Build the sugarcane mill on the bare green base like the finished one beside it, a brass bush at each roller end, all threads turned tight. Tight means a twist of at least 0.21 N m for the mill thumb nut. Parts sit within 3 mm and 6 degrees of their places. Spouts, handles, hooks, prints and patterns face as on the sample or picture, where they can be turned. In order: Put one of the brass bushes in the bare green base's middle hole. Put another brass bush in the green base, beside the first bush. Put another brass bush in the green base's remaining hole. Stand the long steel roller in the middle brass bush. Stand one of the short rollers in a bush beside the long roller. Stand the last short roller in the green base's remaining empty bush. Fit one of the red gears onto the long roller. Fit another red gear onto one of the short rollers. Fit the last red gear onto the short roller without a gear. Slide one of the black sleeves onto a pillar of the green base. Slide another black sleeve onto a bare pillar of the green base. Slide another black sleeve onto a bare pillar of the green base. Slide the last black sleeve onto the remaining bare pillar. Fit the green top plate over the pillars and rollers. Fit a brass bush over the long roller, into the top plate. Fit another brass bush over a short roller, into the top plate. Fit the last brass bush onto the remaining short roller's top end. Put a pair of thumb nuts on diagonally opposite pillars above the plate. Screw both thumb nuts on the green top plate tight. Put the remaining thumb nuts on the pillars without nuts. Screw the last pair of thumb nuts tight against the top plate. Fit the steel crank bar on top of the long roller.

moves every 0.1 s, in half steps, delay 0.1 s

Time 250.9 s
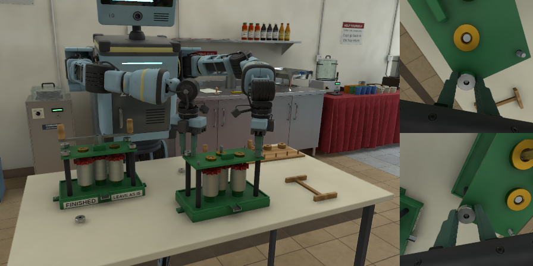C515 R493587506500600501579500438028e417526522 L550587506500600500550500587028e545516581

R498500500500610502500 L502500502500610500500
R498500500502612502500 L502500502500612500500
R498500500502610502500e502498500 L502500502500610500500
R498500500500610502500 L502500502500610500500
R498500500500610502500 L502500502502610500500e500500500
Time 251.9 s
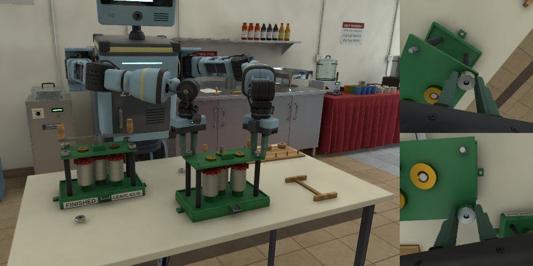C515 R493588506500600501407500462028e417524522 L550587506500600500551500414028e546519582

R500500500500542500500 L502500500502542500500
hold
hold
R500500500500500500510 L504500503500500500510
R500500500500500500509 L504500503500500500509
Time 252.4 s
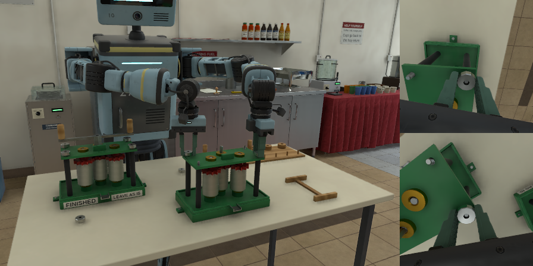C515 R493588506500600501400500490028e417525522 L550587506499600500523500403028e546519582

hold
hold
R500500500500492500500 L498500500500492498500
R500500500500452500500e502494500 L498500498500452498500
R500500500500412500500 L498500498500412500500
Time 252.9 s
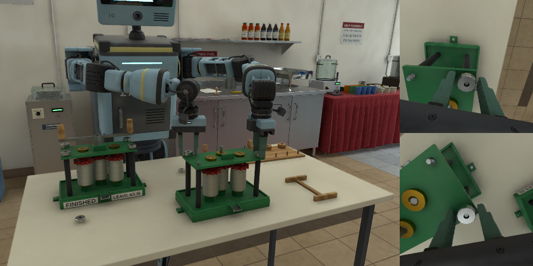C515 R493588506500600501401500483037e417524522 L551587506500600500530500405037e546519582

R500498500500394500500 L500500500500394500500
R500500500500390500500 L500500500500390500500
R500500500500390500500e500498500 L500500500500388500500e498488498
R498500500500390500500 L500500500500390500500
R500500500500390500500 L500498500498390500500
